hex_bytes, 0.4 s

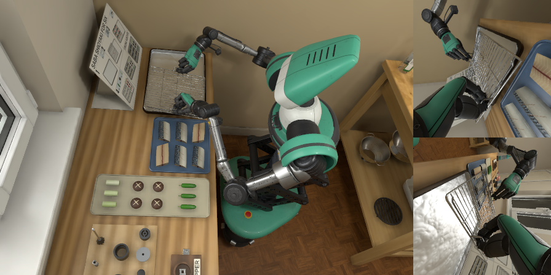R 2 1078 1067, -72 70 0, -1 -1 -100, 0, tips 15 43 123, 23 52 124, 6 52 125, -10 43 56, -22 42 51. L -1 1082 822, -70 72 -1, 1 0 -100, 0, tips 15 -44 124, 23 -52 125, 7 -52 125, -10 -43 56, -22 -42 51. Base. Camera 1191, 10 84 54, 99 -12 0

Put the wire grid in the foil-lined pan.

83450A7FC808807805FFF80080080080080080080080080080080080080080080084050C7FC8077FD806FFF800800800800800800800800800800800800800800800800800800
